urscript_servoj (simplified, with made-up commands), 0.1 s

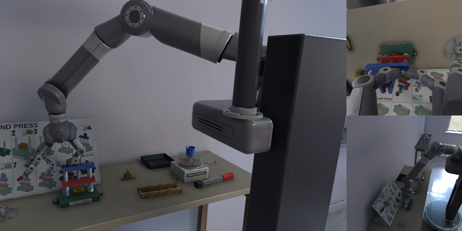R joints -52 65 0 69 -22 57 -43, 492 504 148, 5 -10 -99, 10 99 -9, 9, tips 0 -18 158, 30 121 160, 0 14 160, -30 124 157. Torso joints 979. Base. Camera -539 572 558, 88 -44 -20, -43 -90 5
servoj([-0.9041, 1.1408, -0.0054, 1.2062, -0.3836, 0.9872, -0.7507])
rq_move(240)
set_thumb([0.000, -0.018, 0.158])
set_index([0.030, 0.121, 0.160])
set_middle([0.000, 0.014, 0.160])
set_ring([-0.030, 0.124, 0.157])
set_torso([0.979])
set_base([0.000, 0.000, 0.0000])

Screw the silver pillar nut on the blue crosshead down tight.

servoj([-0.8698, 1.1386, 0.0562, 1.2126, -0.4632, 0.9847, -1.0086])
rq_move(245)
set_thumb([0.000, -0.019, 0.158])
set_index([0.030, 0.125, 0.157])
set_middle([0.000, 0.009, 0.160])
set_base([0.000, 0.000, 0.0003])
